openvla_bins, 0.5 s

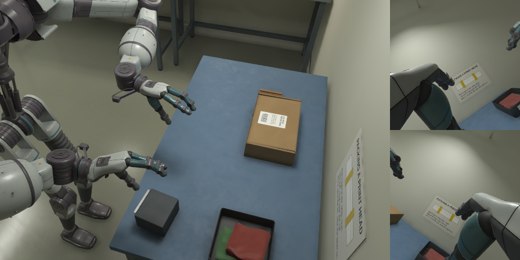R -145 145 1010, 75 49 44, 66 -47 -59, 119, tips 21 -13 152, 30 130 153, 6 130 154. L -62 -53 1190, 64 74 23, -57 26 78, 119, tips 21 14 151, 30 -130 153, 6 -130 154. Base. Camera 1939, 0 -68 -74

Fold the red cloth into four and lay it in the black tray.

94 107 142 128 135 129 255 128 128 128 128 128 128 128 128 128 100 90 158 125 125 117 255 128 128 128 128 128 128 128 128 128 128 128 128
